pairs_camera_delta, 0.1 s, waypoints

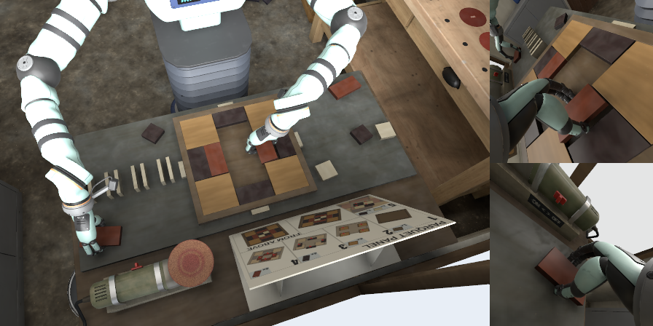R -371 190 814, -3 41 91, 5 91 -41, 47, tips 13 8 105, 20 68 106, 5 68 105. L 54 -51 925, 21 33 92, 93 -35 -9, 48, tips 13 -7 105, 20 -67 105, 6 -68 105. Base. Camera 861, 3 -41 -91

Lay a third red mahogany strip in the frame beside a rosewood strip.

R: position x=+0 y=-4 z=-7 rotation rx=-0.1 ry=+0.4 rz=+0.5 grip=-16 thumb thumb_x=+1 thumb_y=+14 thumb_z=-1 index index_x=-1 index_y=-3 index_z=+0 middle middle_x=+0 middle_y=-6 middle_z=-1 | L: position x=+5 y=-2 z=-1 rotation rx=-0.4 ry=+0.1 rz=-0.1 grip=+14 thumb thumb_x=+0 thumb_y=+6 thumb_z=+0 index index_x=+0 index_y=-10 index_z=+0 middle middle_x=+0 middle_y=-10 middle_z=+0 | base forward=+0 left=+0 turn_left=+0.0
